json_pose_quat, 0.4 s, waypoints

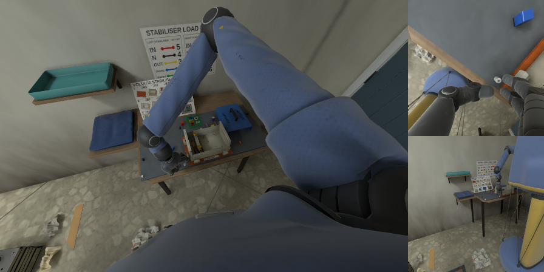R 481 29 830, 7 -10 -99, 56 -82 12, 23, tips 0 21 152, 15 67 178, -15 66 178. Base. Head -17 53. Camera 128 -25 1581, 58 -18 -80, -30 -96 0
{"arm": {"position": [0.481, 0.029, 0.830], "rotation": [0.060, 0.953, 0.297, 0.018], "gripper": 0.023, "thumb": [0.000, 0.021, 0.152], "index": [0.015, 0.067, 0.178], "middle": [-0.015, 0.066, 0.178]}, "base": [0.000, 0.000, 0.000], "head": [-0.300, 0.918]}

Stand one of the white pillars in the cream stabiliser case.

{"arm": {"position": [0.478, 0.034, 0.820], "gripper": 0.025, "thumb": [0.000, 0.019, 0.150]}}
